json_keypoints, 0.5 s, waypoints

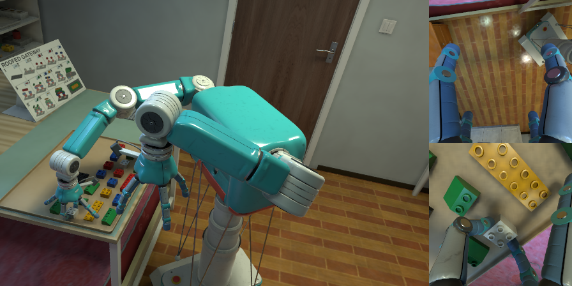R 585 -113 781, 0 0 -100, 64 77 0, 27, tips 0 -20 123, 94 0 111, 0 20 123, -94 0 111. L 452 315 1180, 0 0 -100, 1 -100 0, 126, tips 0 73 123, 73 0 123, 0 -73 123, -73 0 123. Base. Camera 649 817 1702, -45 -70 -55, -88 46 14
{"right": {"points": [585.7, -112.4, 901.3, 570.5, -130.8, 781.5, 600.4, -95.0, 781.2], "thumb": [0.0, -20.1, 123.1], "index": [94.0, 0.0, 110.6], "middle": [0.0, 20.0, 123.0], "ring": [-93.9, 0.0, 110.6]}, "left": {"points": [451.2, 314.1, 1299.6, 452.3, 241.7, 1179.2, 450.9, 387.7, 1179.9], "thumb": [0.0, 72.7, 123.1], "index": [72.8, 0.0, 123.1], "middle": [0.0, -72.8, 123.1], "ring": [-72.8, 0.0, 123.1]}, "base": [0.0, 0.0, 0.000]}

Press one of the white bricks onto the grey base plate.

{"right": {"points": [585.8, -113.0, 920.3, 575.7, -125.3, 800.4, 595.3, -101.8, 800.3], "thumb": [0.0, 2.9, 108.1], "index": [82.9, 0.0, 118.4], "middle": [0.0, -13.3, 100.5], "ring": [-82.8, 0.0, 118.5]}, "left": {"points": [451.4, 314.0, 1299.4, 452.5, 241.6, 1179.1, 451.1, 387.7, 1179.8]}, "base": [0.0, 0.0, 0.001]}
